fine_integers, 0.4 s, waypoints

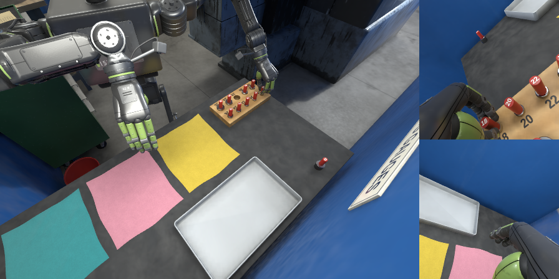R 424 45 273, 0 0 -100, 100 0 0, 96, tips 15 -12 123, 21 106 124, 4 106 125, -13 107 122, -28 104 102. L 198 561 59, 3 3 -100, -96 -27 -3, 8, tips 15 -34 124, 24 -55 125, 5 -58 125, -10 -43 56, -22 -42 51. Base. Camera 790 97 705, -53 18 -83, 34 94 -1
42378,4534,27325,-22216,-22212,37,9600,1494,-1204,12306,2111,10564,12424,394,10632,12533,-1255,10667,12163,-2814,10435,10223,19769,56133,5854,-24671,18791,-19,766,1475,-3389,12400,2372,-5539,12494,534,-5771,12530,-1044,-4326,5568,-2210,-4218,5100,0,0,0

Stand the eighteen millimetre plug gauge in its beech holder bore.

42413,4551,27313,-22213,-22209,16,9600,1492,-1200,12307,2112,10562,12425,393,10631,12533,-1256,10666,12164,-2815,10434,10224,19728,56118,5587,-24681,18799,-46,0,1480,-5086,11806,2231,-4974,12266,528,-4639,11995,-1065,-4358,5538,-2141,-4132,5069,21,19,0
